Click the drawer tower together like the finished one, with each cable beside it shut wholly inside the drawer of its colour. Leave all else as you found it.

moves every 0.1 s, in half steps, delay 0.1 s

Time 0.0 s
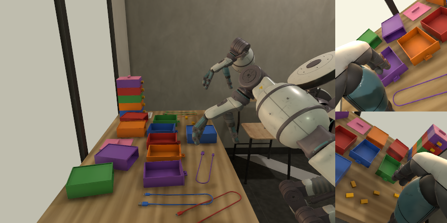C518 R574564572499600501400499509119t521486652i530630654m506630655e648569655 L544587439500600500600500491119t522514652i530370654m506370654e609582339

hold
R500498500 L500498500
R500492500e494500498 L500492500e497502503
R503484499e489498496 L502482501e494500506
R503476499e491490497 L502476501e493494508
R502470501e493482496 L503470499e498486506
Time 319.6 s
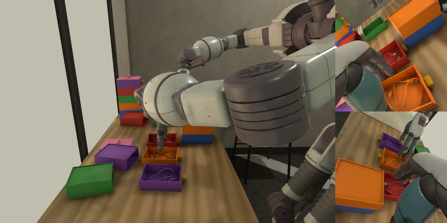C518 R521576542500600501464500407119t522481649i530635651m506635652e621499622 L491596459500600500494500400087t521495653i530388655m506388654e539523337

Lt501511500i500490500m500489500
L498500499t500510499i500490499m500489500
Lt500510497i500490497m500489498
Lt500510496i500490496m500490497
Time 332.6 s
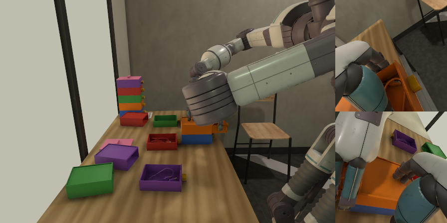C518 R535594537499600498463498407119t522481649i530635651m506636652e628501623 L562603520498600498501498400116t522518650i530381655m506381655e526535387

L500496500t500503498i500497500m500497500
Rm500498500 L498476499t500506496i500492499m500491500
L501456498t500507496i500486496m500486498
L511446493t499504498i500488496m500487497
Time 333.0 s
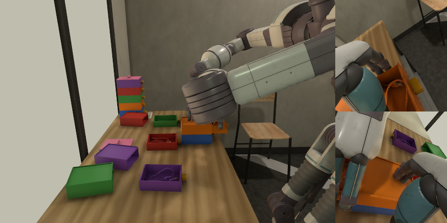C518 R535595537499600498463498407119t522481649i530635651m506636651e628501623 L562599520497600498501498400119t522522648i530375655m506375655e526534387

L524450485t500501500m500492497
Rm500498501 L543466472501502498500t501498501e497488482
L560488459501502496500t502497501e505504472
L568504453501504496500t502497502e509520467
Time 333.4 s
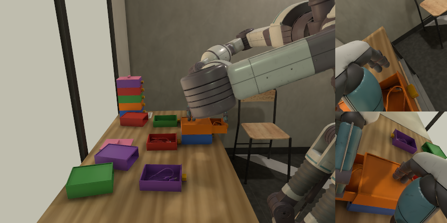C518 R535595537499600499463498407119t522481649i530635651m506636651e628501623 L568591516498600499500499400119t522523647i530366651m506365652e525530385

L566510454501504496500t501498501e512524470
L546528469t498497501e513530479
Rm501497502 L520544484e514532484
L494548494e511524487
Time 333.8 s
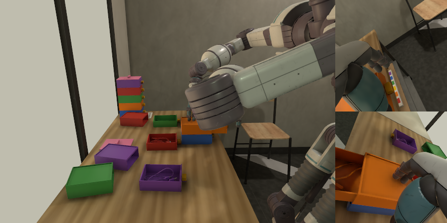C518 R536595537499600499463498407119t522481649i530635651m506636651e628500623 L580594508500600500499500400119t523519649i530366651m506365652e527535379

L471538499t499500500e505508485
L451522503e499490483
Rm500497501 L441508501e493478483
L436500502e491470482
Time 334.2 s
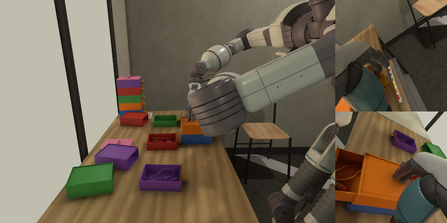C518 R535594537499600498463498407119t522481649i530635651m506636652e628500623 L573601508500600499498499400119t522519649i530366651m506365652e529537376

L442500502e492474485
L453498503e496478488
L466502501e497486491
L475500500502500501500e498490493
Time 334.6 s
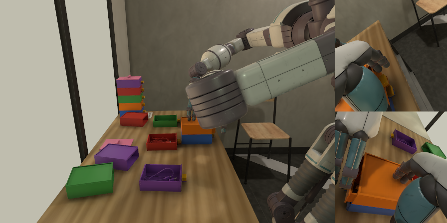C518 R535594537499600498463498407119t522481649i530635651m506636652e628500623 L562601508500600499498499400119t521519649i530366651m506365652e527532374

L479500499
L487500500500500500500
hold
hold
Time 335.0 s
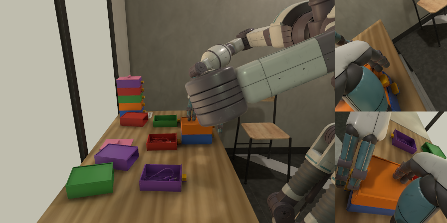C518 R535594537499600498463498407119t522481649i530635651m506636652e628500623 L559601508500600500498500400119t521519649i530366651m507365652e527530373

hold
R500482500 L517486499m498500500
R496460501t500500499i500501499m501498500 L531470496t500502499i500498498m498498498
R473448504m500501499 L521458486500498500500t500505497i500494496m499495496
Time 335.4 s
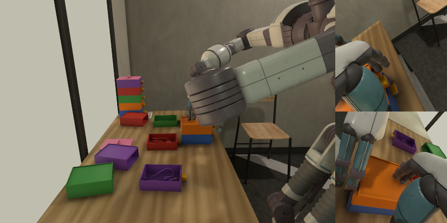C518 R535592537500600499463499407119t522481649i530635651m506634653e629500623 L561599508500600500498500400119t521519649i530365651m506365652e527530373

R451454507t500499499m500503498e467492498 L494456473500496500500m500495497
R423462510 L455458458
R401466513 L423462447500496500500i500499500
R396472514 L408464442501496498500e509438427
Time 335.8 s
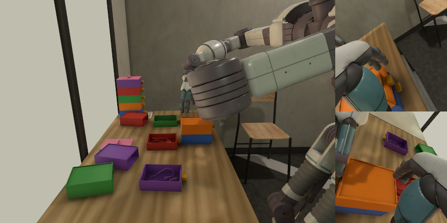C518 R524583539500600499463499407119t522480648i530636650m506636651e623499622 L557590501499600500500500400119t522524646i530360647m505360648e527525367

R407476513 L408468442499496497500e511438430
R422476512 L410472441498496499500
R442482508 L410478441500496500500
R469492504 L408484440500496500500
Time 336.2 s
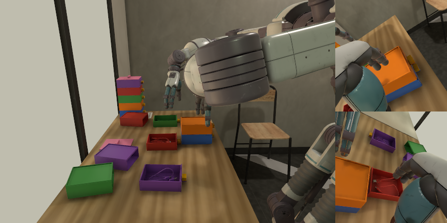C518 R505578541501600499464500407119t522480648i530636650m506636651e609500619 L538584489500600500503500400119t522524646i530360648m505360648e529513352

L404490439500496500500e521474448
L407494438500496500500e521478454
L407498438498496499500
L406500439497496501500
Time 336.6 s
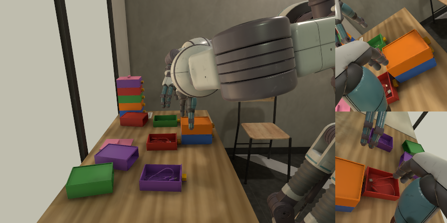C518 R503577542500600500463500407119t522480648i530636650m506636651e606500618 L519581476500600500505500400119t522524646i530360648m505360648e534508340

L404502439499496502500
L406502439500496500500e515500473
L405500437500496500500e513498479
L406502439e509502486
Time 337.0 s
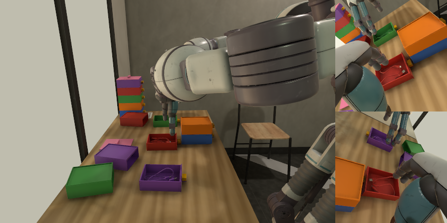C518 R503577542500600500463500407119t522480648i530636650m506636651e606500618 L499582463501600500508500400119t522524646i530360648m505360648e538508334

L406500439499496502500e508506490
L407502438e504508495
L404500439499496502500e502506501
L406502439498496499500e498508506
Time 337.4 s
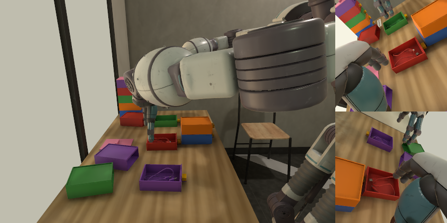C518 R503577542500600500463500407119t522480648i530636650m506636651e606500618 L479581450500600500510500400119t522524646i530360648m505360648e540509331

L406502439498496499500e494508511
L406506439499496502500e491510514
L406506439499496502500e490510518
L409510438497496501500e487512525
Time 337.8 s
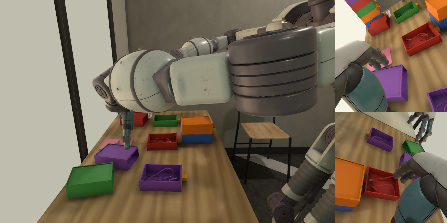C518 R503577542500600500463500407119t522480648i530636650m506636651e606500618 L459582437500600500513500401119t522524646i530360648m505359648e539511333

L406514439499496502500e483512532
L406518439499494502500
L410524441
L413524444497496501500
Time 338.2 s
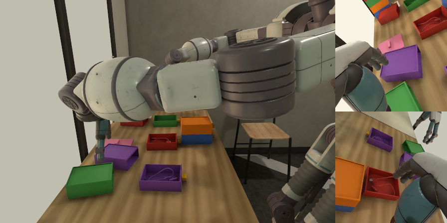C518 R503577542500600500463500407119t522480648i530636650m506636651e606500618 L440585424501600501516501401119t522524646i530360648m505360648e535514340

L418524448497494501500
L432522456
L449516468e478500554
L472508484e489496534
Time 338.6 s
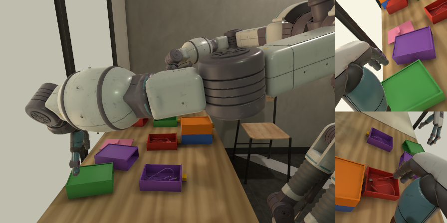C518 R503577542500600500463500407119t522480648i530636650m506636651e606500618 L424590414501600501518501402119t521524646i530360648m505359648e530518353

Le497496509
hold
hold
hold
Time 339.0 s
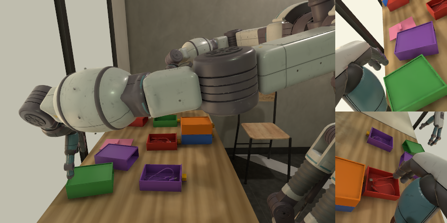C518 R503577542500600500463500407119t522480648i530636650m506636651e606500618 L422590412501600500518500402119t521524646i530360648m505360648e528518357

hold
R499500502 L500502500
hold
hold
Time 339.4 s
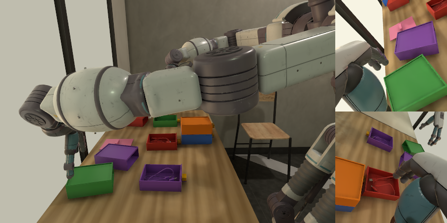C518 R503577542500600500463500407119t522480648i530636650m506636651e606500618 L422590412500600500518500402119t521524646i530360648m505359648e528518357

hold
L509516518500498500500
L518534535
L523552550
L525554552501500503500
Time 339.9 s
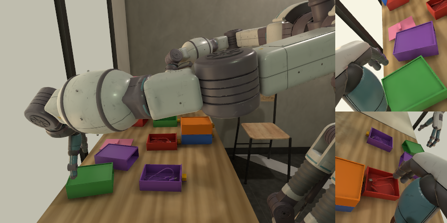C518 R503577542500600500463500407119t522480648i530636650m506636651e606500618 L424594416500600499519499402119t521524646i530360648m505359648e529520356

L519556544e506526508
L513558525e503524516
L505554510e502526520
R500502500 L503558503t500499501i500503502m501502501e502530520
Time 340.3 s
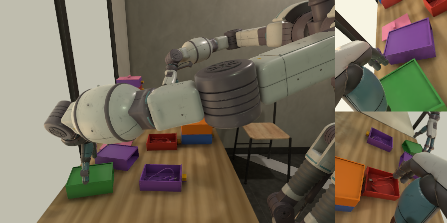C518 R503577542500600500463500407119t522480648i530636650m506636651e606500618 L427605424499600500519500402119t521524646i530360648m505359648e530525358

L500546500t500495503i500506504m500505503
L500532500i500507504m500505503
L500518500i500508504m500505503
Lt500496502i500503501m500505503
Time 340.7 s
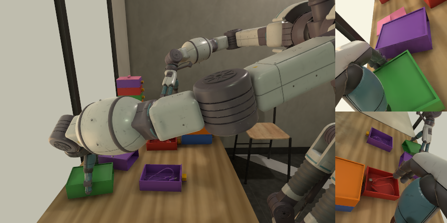C518 R503577542500600500463500407119t522480648i530636650m506636651e606500618 L428615425500600500519500402119t521520648i530364651m506364651e530530362

Lt500499501m500505503
Lt500502499m500505502
Lm500505501
Lm500505500
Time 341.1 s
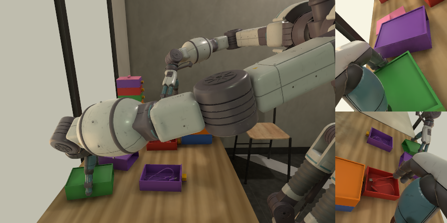C518 R503577542500600500463500407119t522480648i530636650m506636651e606500618 L428615425499600500519500402119t521522648i530368653m506370654e530531363

Lm500505500
L501500498m500505500
Lm500505500
L500500500m500505500
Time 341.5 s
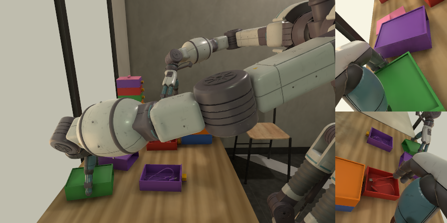C518 R503577542500600500463500407119t522480648i530636650m506636651e606500618 L428615425499600500519500402119t521523647i530370653m506376654e530531362

Lm500505500
Lm500505500
Lm500505500
L500498500t500496501i500503501m500501500
L500496500t500491503i500506502m500501500
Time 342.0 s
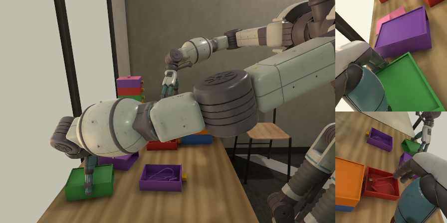C518 R503577542500600500463500407119t522480648i530636650m506636651e606500618 L428615425499600500519500402119t521523647i530371654m506382654e530531362

Lt500487504i500508502m500503500
Lt500487504i500508502m500505500
hold
Lt499490502
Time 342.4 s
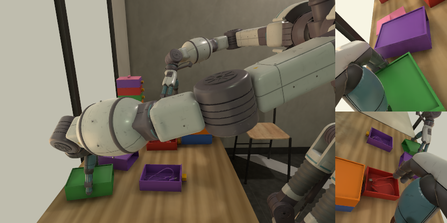C518 R503577542500600500463500407119t522480648i530636650m506636651e606500618 L428615425499600500519500402119t522519649i530372654m506381655e530530362

Lm500506500
hold
L500498500
L500484500
L498464499
L500440500
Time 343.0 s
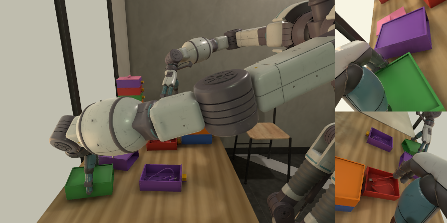C518 R503577542500600500463500407119t522480648i530636650m506636651e606500618 L428614425499600500519500402119t522518649i530372654m506381655e530530361

R500500500 L506426502e500458468
L525424515501502498500t498492502e507454454
L549432531501504498500
L576456544501504498500
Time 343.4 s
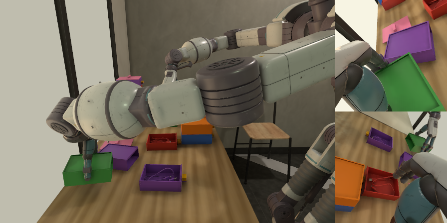C518 R503577542500600500463500407119t522480648i530636650m506636651e606500618 L429599426499600500519500402119t522518649i530372654m506381655e530522354

L590468553500506500500
L597478557501506498500e520480454
L598482560503506499500e514478463
L596480561503506499500e512480470
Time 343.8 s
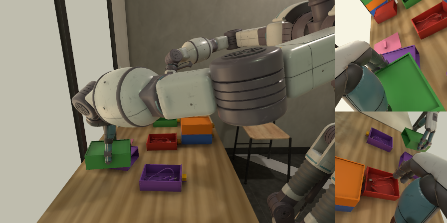C518 R503577542500600500463500407119t522480648i530636650m506636651e606500618 L447592436499600499515499401119t522519649i530372654m506381655e534517343

L596482559501508498500e509484478
L596480559501508498500e508484484
L596480559501506498500e504484487
L598482560501506498500e500484494
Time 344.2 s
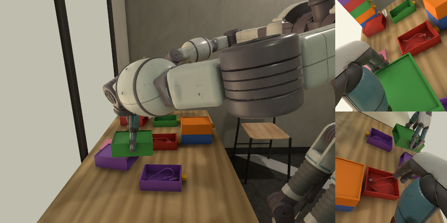C518 R503577542500600500463500407119t522480648i530636650m506636651e606500618 L467588449499600500511500401119t522519649i530372654m506381655e537513337

L598482560501508498500e498484499
L596480559503508499500e497482503
L594480559503506499500
L596482559501506498500
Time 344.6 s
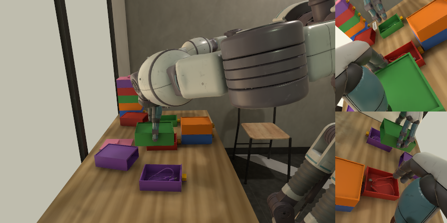C518 R503577542500600500463500407119t522480648i530636650m506636651e606500618 L488584461499600500506500400119t522519649i530372654m506381655e537509337

L596480559501506498500t498492502i499510503e487486521
L596480559500508500500e484482524
L594480559500508500500e482484528
L586484552501506498500e484492530
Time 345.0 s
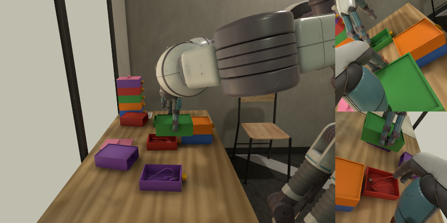C518 R503577542500600500463500407119t522480648i530636650m506636651e606500618 L508580474499600500502500400119t521519649i530372654m506381655e534505340

L568484542501504498500e487492527
L541492524
hold
L500500500
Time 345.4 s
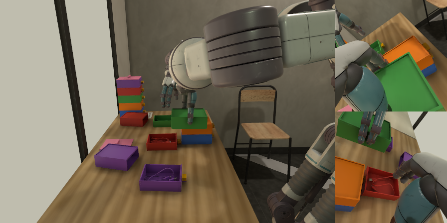C518 R503577542500600500463500407119t522480648i530636650m506636651e606500618 L522578483499600500498500400119t521518649i530372654m506380654e531503346

hold
L499500504t498494501m501508501
L507500523
L516502547499500502500
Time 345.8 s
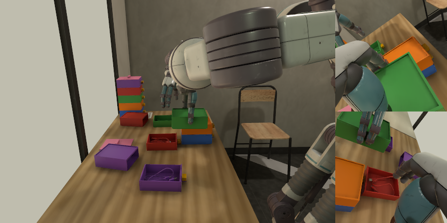C518 R503577542500600500463500407119t522480648i530636650m506636651e606500618 L522578483500600500498500400119t521518649i530372654m506380655e531504346

L524504569497500503500
L525506578497500503500e468496582
L527504583496500505500
L527504585496498505500
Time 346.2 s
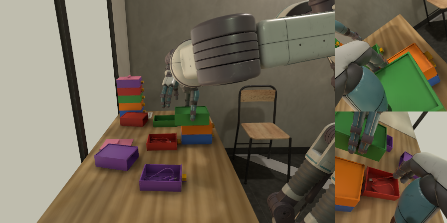C518 R503577542500600500463500407119t522480648i530636650m506636651e606500618 L527579495499600498498498400119t521518649i530372654m506381655e526504358

L529504583
L527506578499498504500e483506589
L522508568499500504500t500493502e487502576
L518512554499500504500
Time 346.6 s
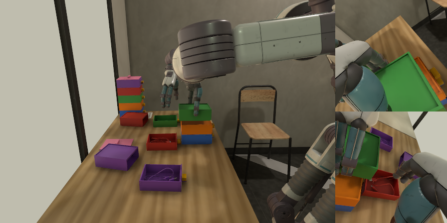C518 R503577542500600500463500407119t522480648i530636650m506636651e606500618 L532580512496600496500496400119t521518649i530372654m506381655e521505377

L511522531
L504528512
L500524500
L501516498
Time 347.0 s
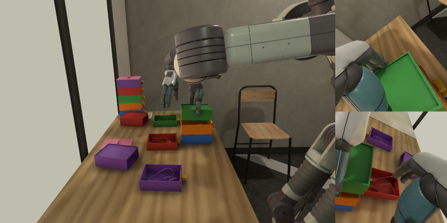C518 R503577542500600500463500407119t522480648i530636650m506636651e606500618 L534584520495600495500495400119t522518649i530372654m506381655e520508386

L500512500
L500510500
L503506503
L508502507
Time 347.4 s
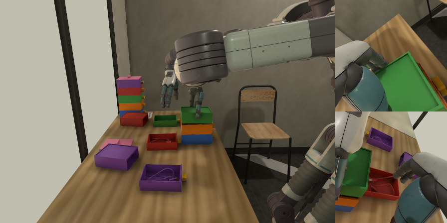C518 R503577542500600500463500407119t522480648i530636650m506636651e606500618 L534587520495600495500495400119t522518649i530372654m506381655e520510386

L511502510
L510502509501500498500
L504502506503500497500
L500504500506500496500
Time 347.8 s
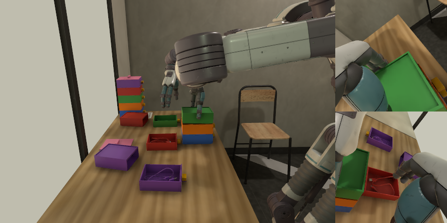C518 R503577542500600500463500407119t522480648i530636650m506636651e606500618 L536587522495600495500495400119t522518649i530372654m506381655e520511388

L497506497506500496500
L497506497504500495500
L497504497503500497500
L497504495501500496500t498493501i500511503m499508500
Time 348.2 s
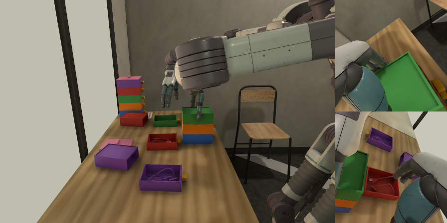C518 R503577542500600500463500407119t522480648i530636650m506636651e606500618 L536588522498600499500499400119t522518649i530372654m506381655e521513385

L496504494501500498500
L495504496501500498500
L497504497
hold
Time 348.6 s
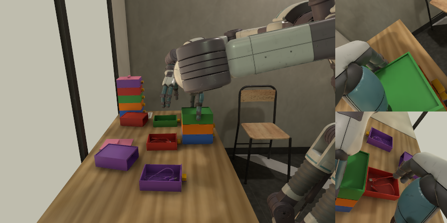C518 R503577542500600500463500407119t522480648i530636650m506636651e606500618 L535588521500600500500500400119t522517649i530373654m506381655e521514384

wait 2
L499506497
L499512497
L499518497
L501522498
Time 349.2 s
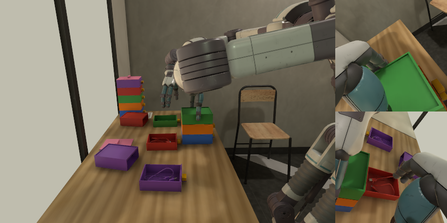C518 R503577542500600500463500407119t522480648i530636650m506636651e606500618 L535588521500600501500501400119t522518649i530373654m506381655e521514383

L499528497
L499532497t500490503i500509503m500505500
L499532497
L499532497
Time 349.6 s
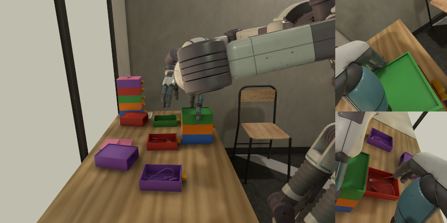C518 R503577542500600500463500407119t522480648i530636650m506636651e606500618 L535589521500600500500500400119t521518649i530372654m506381655e521515384

hold
hold
L497506501
L498508499t500491502i500508502m500505500
L498504499t500498500i500502501m500502500
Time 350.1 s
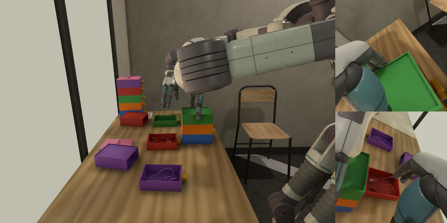C518 R503577542500600500463500407119t522480648i530636650m506636651e606500618 L535589521500600499500499400119t521518649i530371654m506380655e521514384

L501494498t499501499i499500500m499500500
L501494498t499502499m500499500
Lt499502499i500499499
Li500498499m500498500
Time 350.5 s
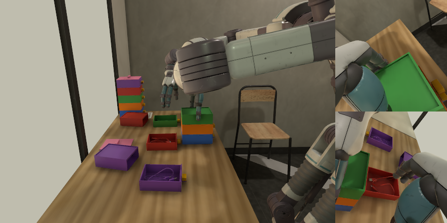C518 R503577542500600500463500407119t522480648i530636650m506636651e606500618 L535588521500600500500500400119t521520648i530370654m505380655e521515383

L499496502t500503498i501495498m500497500
L499482502t501506496i501488494m500491500
L500464500t504509494i501482490m500486497
L500448500t499505496i500487493m500485494e496464494
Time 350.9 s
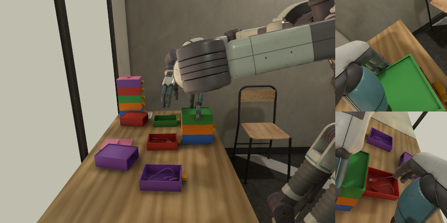C518 R503577542500600500463500407119t522480648i530636650m506636651e606500618 L535586521500600500500500400119t521524646i530369653m505375655e521514383

L500444500t499501499i500497497e494460498
L500448500t501498502i499503501e496464499
L500462500t500497502
L500476500t501497502
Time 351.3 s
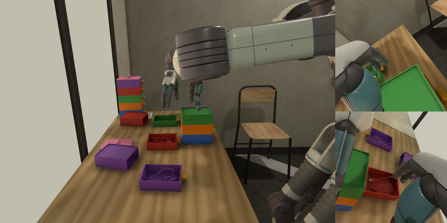C518 R503577542500600500463500407119t522480648i530636650m506636651e606500618 L535576521500600500500500400119t522528643i530359647m505361649e520507383

Lt500497502
Lt500497502
Lt499498501
hold
